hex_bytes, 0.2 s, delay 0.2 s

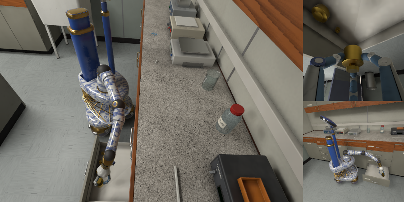R -257 1230 308, -29 87 -40, 44 -25 -86, 45, tips 0 -33 146, 26 15 147, -24 14 146. Camera 1402, 6 75 66, 100 -8 0

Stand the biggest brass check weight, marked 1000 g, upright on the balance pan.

794846726800800800C9C800800800800800800800800800
